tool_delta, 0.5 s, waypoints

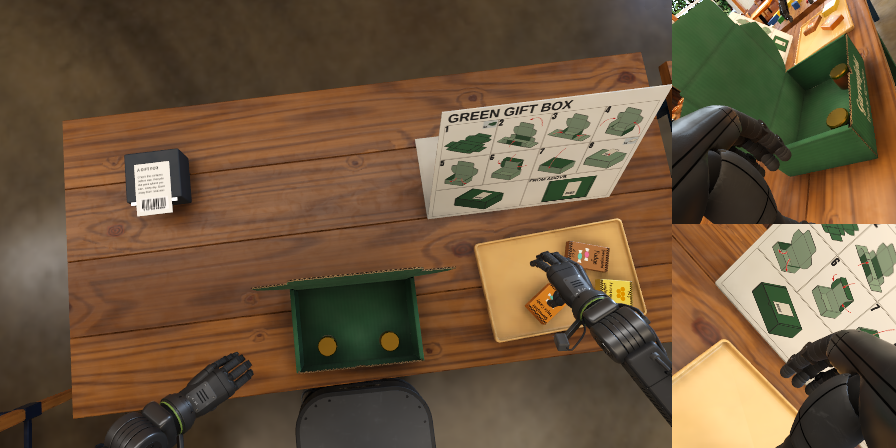R 407 946 32, -1 100 0, -29 0 96, 69, tips 12 -2 104, 18 80 105, 3 80 105, -11 81 102, -23 81 89. L -193 909 -150, 14 98 10, -80 18 -57, 52, tips 12 -7 105, 18 -72 105, 4 -72 105, -11 -72 102, -23 -74 92. Base. Camera 1851, 0 99 16, 100 0 0

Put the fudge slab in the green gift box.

R341500499499499556504t500498500i500502500m500502500r500502500l500501500 L500500500500500500501t500500500i500500500m500500500r500500500l500501500
